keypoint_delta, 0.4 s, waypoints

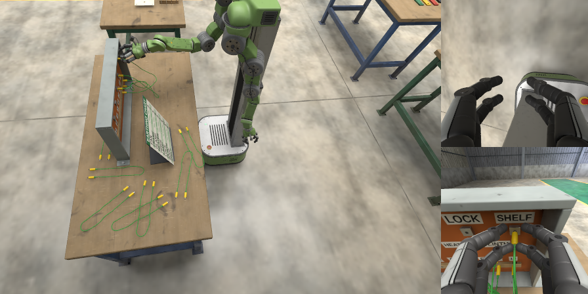R -513 1000 1159, -94 31 -15, -16 0 99, 22, tips 18 -19 146, 18 19 147, -18 9 143, -18 -9 143. L 359 1542 944, 29 96 -7, -95 27 -14, 40, tips 18 28 147, 18 -28 147, -18 -28 147, -18 28 147. Base. Camera 2112, 7 87 49, 100 -8 0

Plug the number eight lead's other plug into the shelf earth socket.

R491498502500497499500498499t500500500i500500500m500484492r500516492 L501500500495502499504499501t500500500i500500500m500500500r500500500 B500500500
